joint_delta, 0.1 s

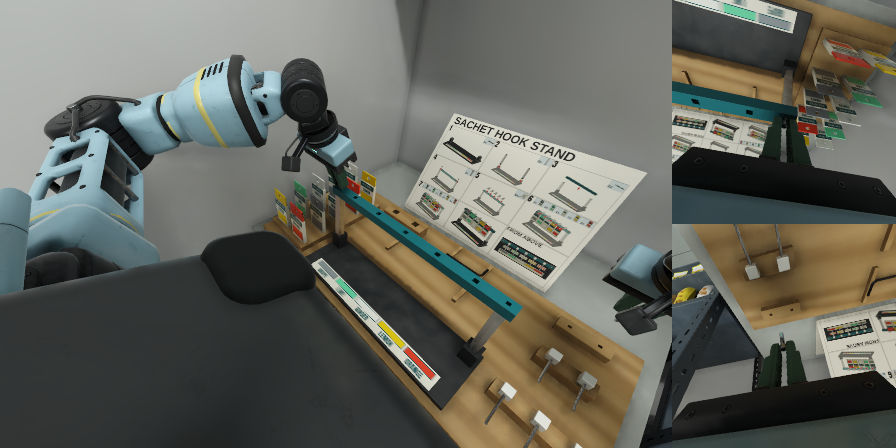R joints 113 15 -93 81 -110 78 -112, 616 -46 1026, 43 0 -90, 0 100 0, 8. L joints 128 86 -97 119 84 -82 33, 443 443 1080, 38 2 -93, 0 100 2, 9. Torso joints 464. Base. Head 51 41. Camera 129 66 1390, 47 58 -66, 78 -63 0

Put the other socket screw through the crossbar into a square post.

R539492522532531548525492 L497501499501498503501492 B500500500 E500500
